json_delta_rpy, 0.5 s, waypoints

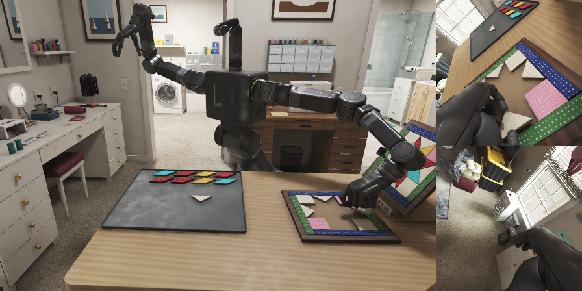R 341 -392 475, 0 0 -100, 100 0 0, 96, tips 15 -12 123, 21 106 124, 4 106 125, -13 107 122, -28 104 102. L 205 687 24, -1 -1 -100, -64 77 0, 20, tips 16 -22 106, 17 -71 108, 6 -43 70, -10 -41 63, -21 -39 56. Base. Camera 1059 851 514, -69 -63 -35, -67 74 1

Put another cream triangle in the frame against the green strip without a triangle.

{"right": {"position": {"x": 0.2, "y": 0.2, "z": 0.0}, "rotation": {"roll": 0.1, "pitch": 0.2, "yaw": 0.0}}, "left": {"position": {"x": 0.6, "y": -1.8, "z": -2.9}, "rotation": {"roll": -1.1, "pitch": 1.1, "yaw": -1.0}, "grip": 0.18, "thumb": {"thumb_x": -0.2, "thumb_y": -1.2, "thumb_z": -0.8}, "index": {"index_x": 0.0, "index_y": 1.8, "index_z": 0.1}, "middle": {"middle_x": 0.0, "middle_y": 0.0, "middle_z": -0.1}, "ring": {"ring_x": -0.1, "ring_y": -0.1, "ring_z": 0.4}, "little": {"little_x": -0.4, "little_y": 0.0, "little_z": 0.7}}, "base": {"forward": -0.1, "left": 0.1, "turn_left": 0.0}}
